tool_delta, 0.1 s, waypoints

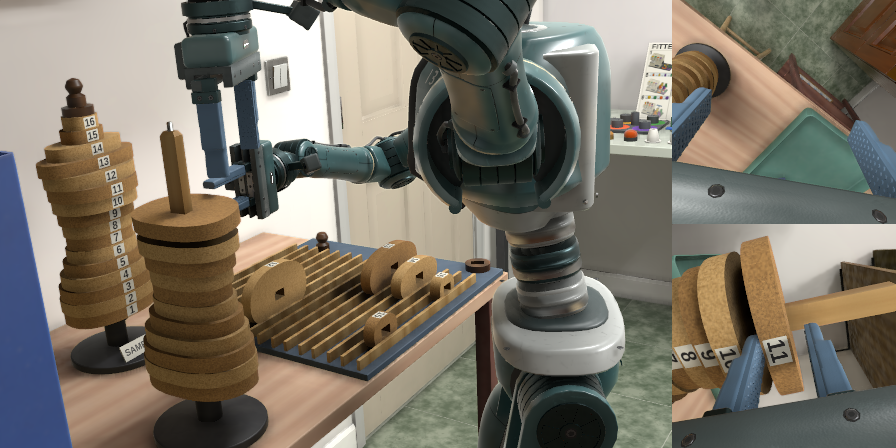R -196 318 1143, -50 2 -86, -1 -100 -2, 33. L -119 186 846, 0 100 0, -16 0 -99, 110. Base. Camera 654, -2 31 95, 100 8 0

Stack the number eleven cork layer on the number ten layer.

R501503476499499501499 L501500500 B500500500
